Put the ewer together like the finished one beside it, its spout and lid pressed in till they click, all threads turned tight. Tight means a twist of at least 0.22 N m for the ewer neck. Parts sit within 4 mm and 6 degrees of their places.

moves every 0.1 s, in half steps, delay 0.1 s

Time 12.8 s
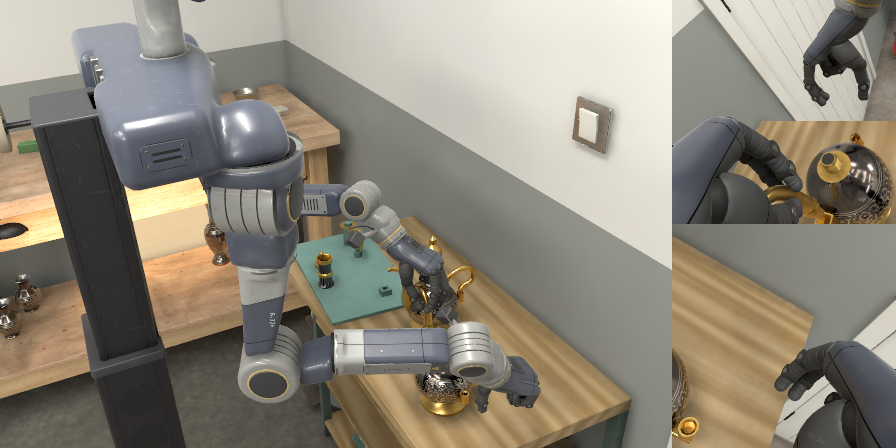C528 R562712470492598519592500539056t515512624i524582625m506582625r490540566l479539559e466665449 L535692514508598484411515543005t515462624i524445625m506439625r490457556l478458551e440659570

L498504501
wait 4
L498498501
hold
L496498502
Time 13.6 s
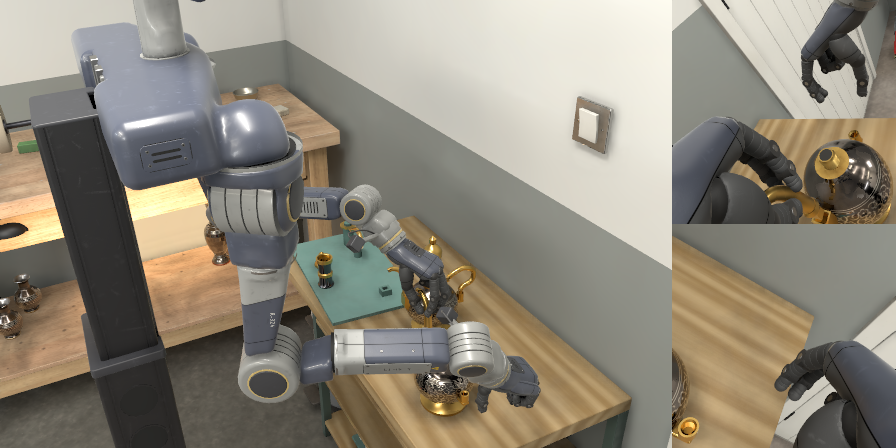C528 R562712470492598519592500539056t515512624i524582625m506582625r490540566l479539559e466665449 L535693515509598484411515543005t515462624i524445625m506439625r490457556l478458551e439659569

hold
hold
L498500501499506498500
L498502501498510496500
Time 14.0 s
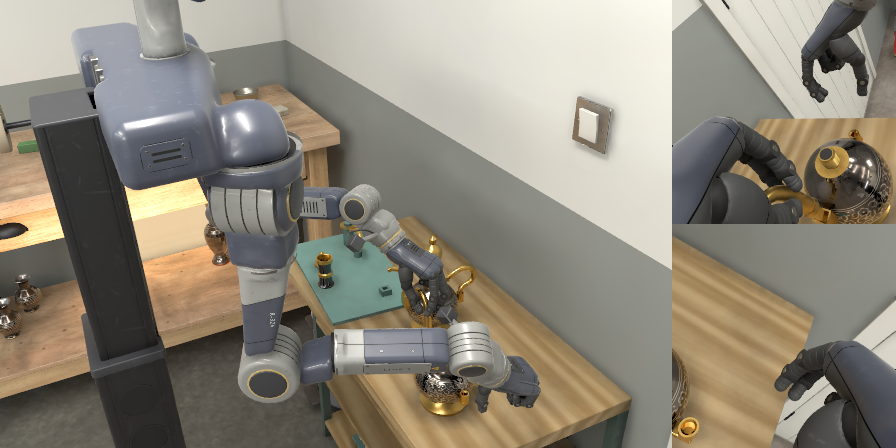C528 R562712470492598519592500539056t515512624i524582625m506582625r490540566l479539559e466665449 L535693515509598483411515543005t515462624i524445625m506439625r490457556l478458551e439659569

L498504501498510496500
L496504500498510496500
L498506501498508496500
L498512501
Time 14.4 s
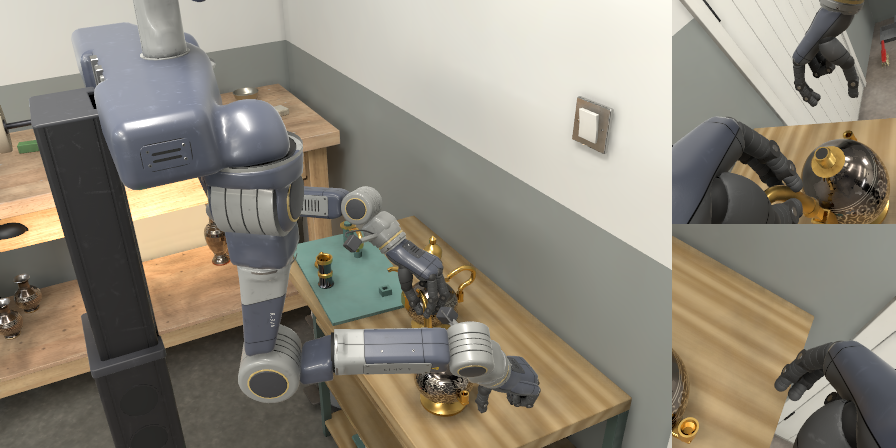C528 R562712470492598519592500539056t515512624i524582625m506582625r490540566l479539559e466665449 L535694515510598481415518550005t515462624i524445625m506439625r490457556l478458551e439658572

L497516499e502498504
L497516499
L497514499
L497512499
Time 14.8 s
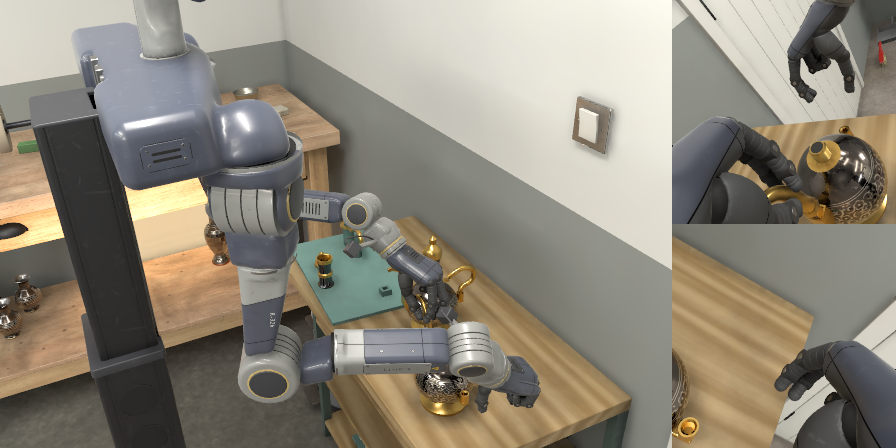C528 R562712470492598519592500539056t515512624i524582625m506582625r490540566l479539559e466665449 L535698515510598481416519551005t515462624i524445625m506439625r490457556l478458551e439658572

L497508499
L497502499
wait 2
Lt500493498i499503499m500505498
Lt500499500i500501500m500501500
Lt500501500i500498500m500499500
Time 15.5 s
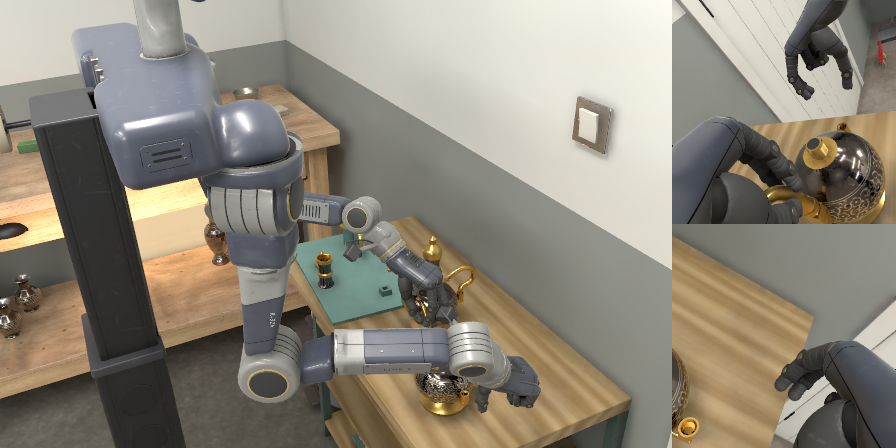C528 R562712470492598519592500539056t515512624i524582625m506582625r490540566l479539559e466665449 L535699515510598481416519551006t515463624i524444625m506439625r490457556l478458551e438658572

Lt500502500i500497500m500497500
Lt500503500i500496500m500496500
Lt500510500i500494500m500493500r500501502l500501501
Lt500517500i500483500m500485500r500502506l501503503
Lt501521500i500478501m500479500r500501504l500501504
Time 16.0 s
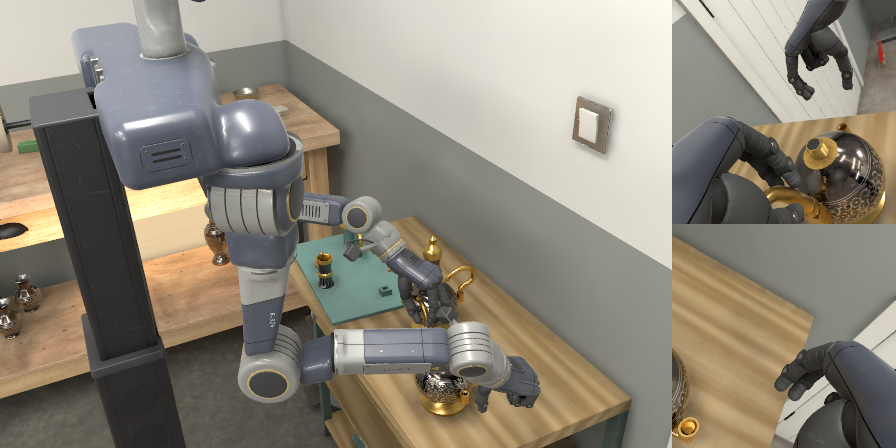C528 R562712470492598519592500539056t515512624i524582625m506582625r490540566l479539559e466665449 L535699515510598481416519551016t515468624i524440625m505434625r490458556l478458551e438658572

Lt501524500i499479501m501474500l500501503
Lt500525500i500473500m501479501r500501505l500499504
Lt500523499i500478500m500481500r500501505
Lt500507499i500489499m500501499r500501505
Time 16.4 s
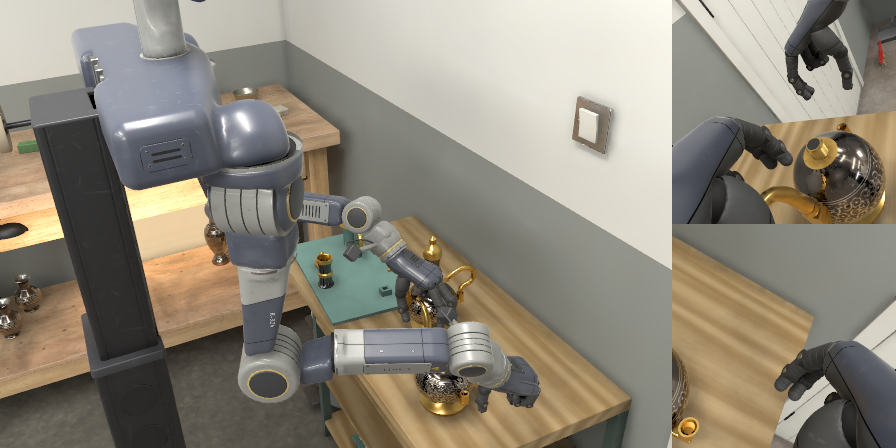C528 R562712470492598519592500539056t515512624i524582625m506582625r490540566l479539559e466665449 L535699515510598481416519551074t515497625i523411626m506405626r490459561l478460556e438658572

R495496513 L500500500497500497500t500500499i500501499m500502499r500500502l500500501
R489494529 L500502500492498491500t500497500
R483492547 L503504501486498484500i500501499
R479492557502500499500 L504504500484498479500l501501502
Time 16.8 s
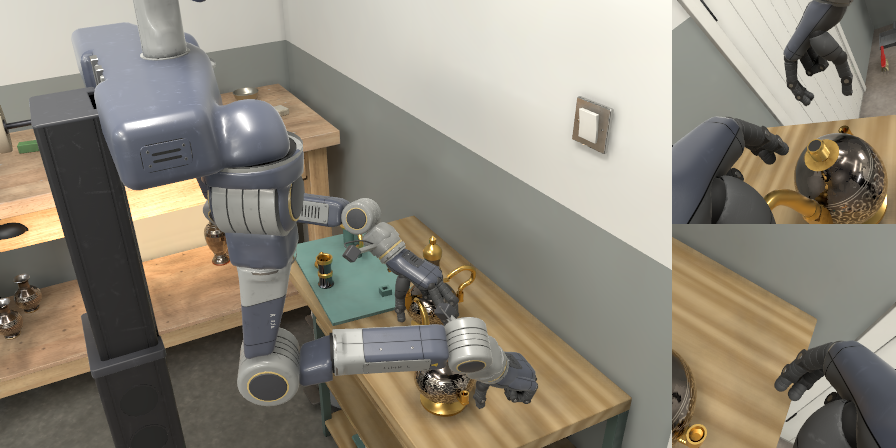C528 R561712474492598519592500539056t515512624i524582625m506582625r490540566l479539559e465666446 L535699515513597478416523550087t515504624i524402626m506402625r490460566l478460558e436659571

R480500554 L506504499482498475500
R484512544 L506504499480498474500l501501501
R490520526 L508508503478496475500e480500500
R495522509 L507510506481496476500e470520452
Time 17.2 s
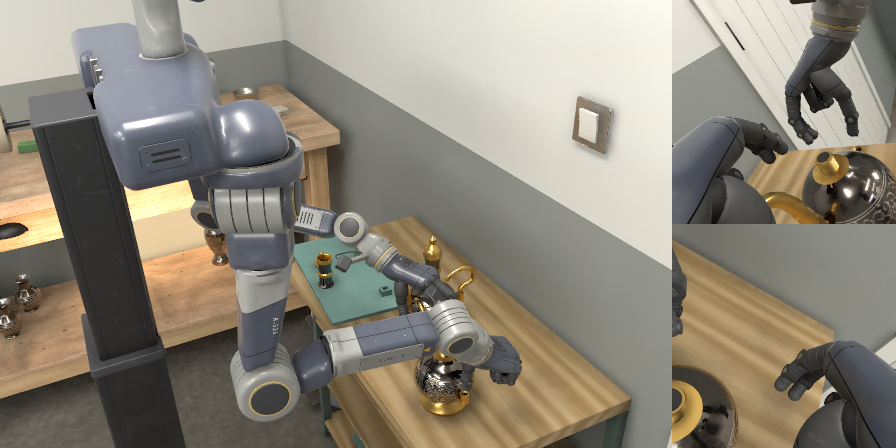C528 R558712485492598520592500539056t515512624i524582625m506582625r490540566l479539559e465666440 L537700514530589466421544544088t515505624i524402625m506402625r490460566l479461560e431659572

R498516501 L507510501483496477500
L507510497484498479500
L503516497489500485500
L499524498494500492500
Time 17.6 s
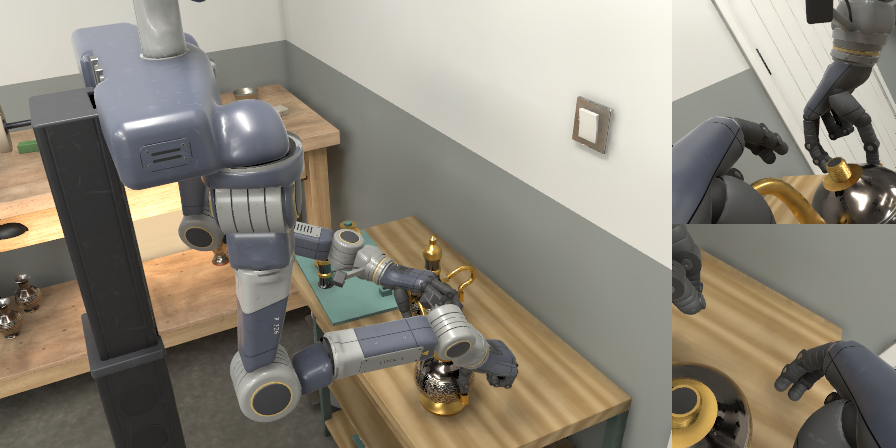C528 R557716486492598520592500539056t515512624i524582625m506582625r490540566l479539559e465666439 L540702515546577455429562534088t515505624i524402625m506402625r490460566l479461560e425664557

L500520500
L498508501
hold
L497498499
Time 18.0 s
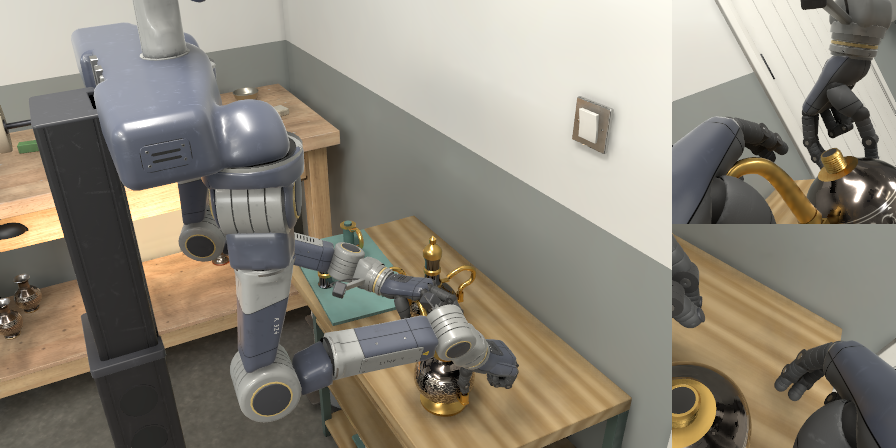C528 R558716486492598520592500539056t515512624i524582625m506582625r490540566l479539559e465666440 L541706514548574453431565532088t515505624i524402625m506402625r490460566l479461560e426665552

hold
hold
R497502499 L496504500
R498506501 L492510501
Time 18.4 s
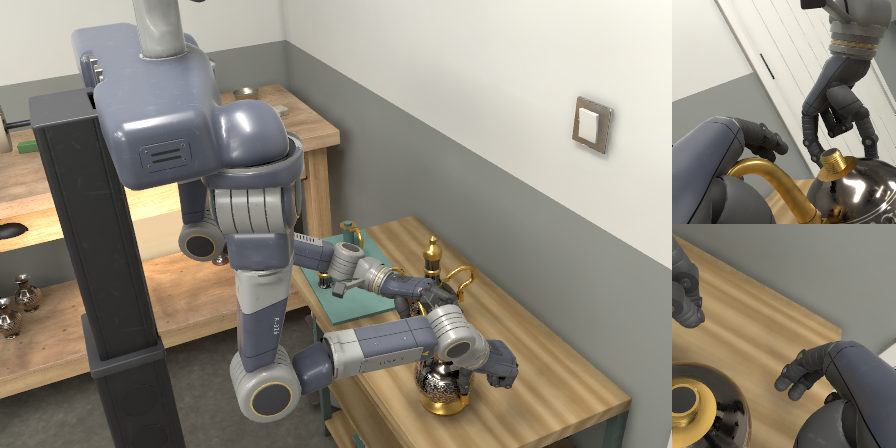C528 R558716486492598520592500539056t515512624i524582625m506582625r490540566l479539559e465666439 L541706514548574453431565532088t515505624i524402625m506402625r490460566l479461560e426665552

R498508501499500498500 L494512501
R498508501 L498512495
R496512502 L500514491503498501500
R496518502 L502520490
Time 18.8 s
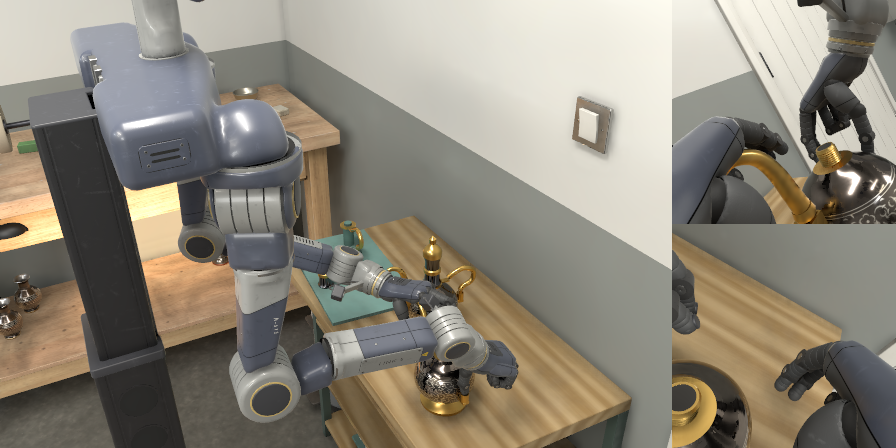C528 R558716486493598519592499539055t515512624i524582625m506582625r490540566l479539559e465665440 L540708514549574453431565532088t515505624i524402625m506402625r490460566l479461560e426665551

R495522504 L501528488
R495524504t501497501 L502534484
R497526503t502496501 L501540482
R500528504t503495501 L499544483
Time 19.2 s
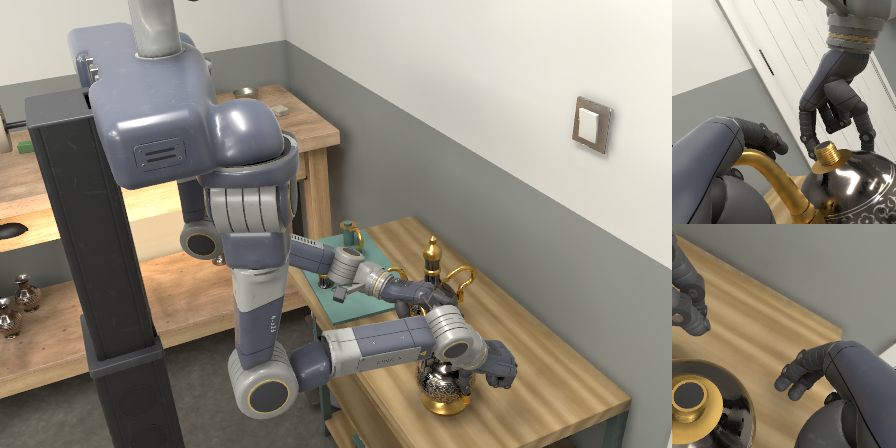C528 R557716486493598519592499539052t513515624i524582625m506582625r490540566l479539559e465665441 L541709514549575454431565532088t515505624i524402625m506402625r490460566l479461560e428664553

Rt503493501 L495544489499500498500
Rt504493501
Rt504491501
Rt505490501
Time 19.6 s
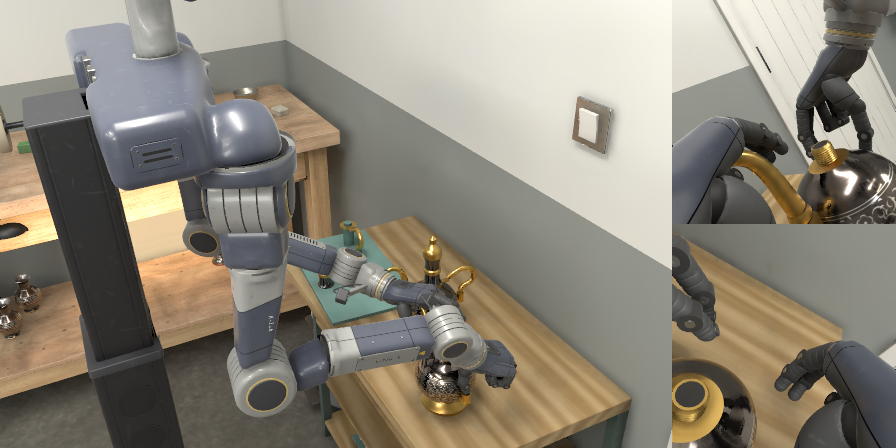C528 R557716487493598519592499539051t513516624i524582625m506582625r490540566l479539559e465665442 L542709513548576456430564533088t515505624i524402625m506402625r490460566l479461560e430664555

R502526504t505489501 L492536491
R501522502t506489501 L489524494
R501518502t506488501 L488514499
R498512501 L487502501e484504472
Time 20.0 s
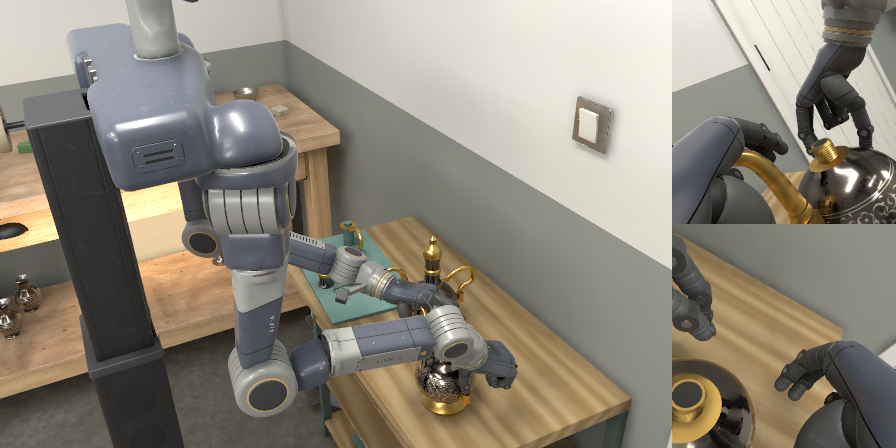C528 R557716486492598519592500539053t515514624i524582625m506582625r490540566l479539559e465666442 L541709513547577456429562533088t515505624i524402625m506402625r490460566l479461560e429664554

R496502502t504490501 L486490504e482502475
R496492502t502492501 L488476507e483502470
R496488502 L492474506e489500474
Rt497504500 L494484501e495500485
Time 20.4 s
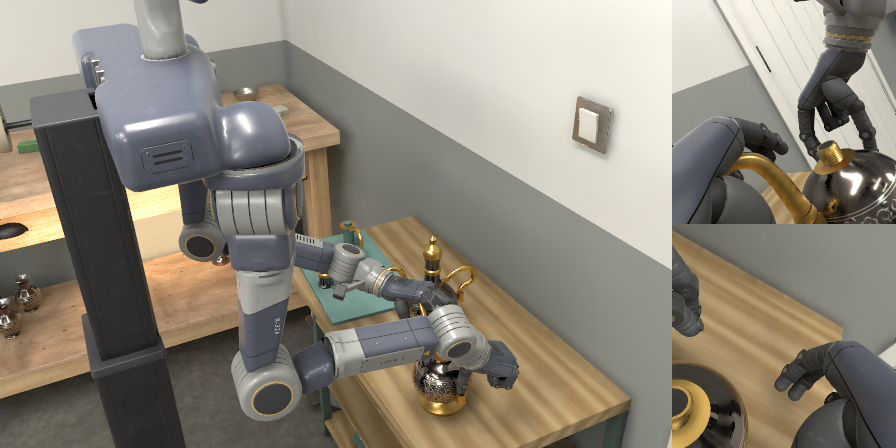C528 R558716486491598519592501539063t519504625i524582625m506582625r490540566l479539559e465666440 L540707515547576455430563533088t515505624i524402625m506402625r490460566l479461560e425665551

Rt497508499
R499500498t497507499 L497498499
Rt498504499
hold
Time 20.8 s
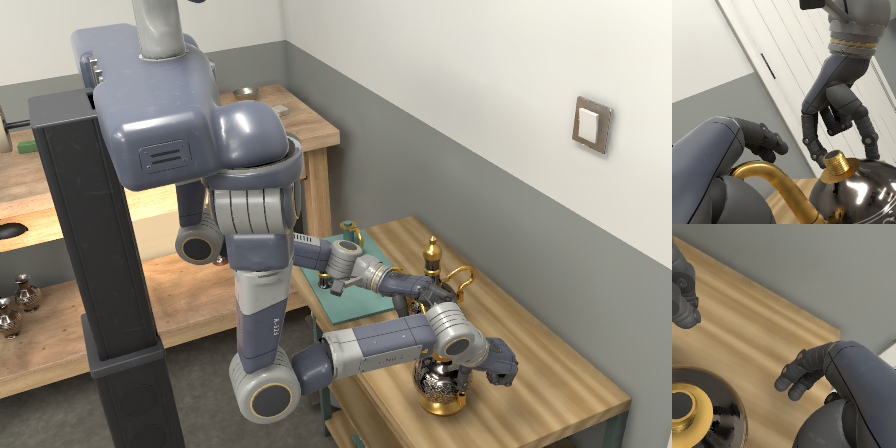C528 R557715486492598519592499539057t516510625i524582625m506582625r490540566l479539559e465666439 L540705515548575454431565532088t515505624i524402625m506402625r490460566l479461560e424665549

hold
hold
L495502498
hold
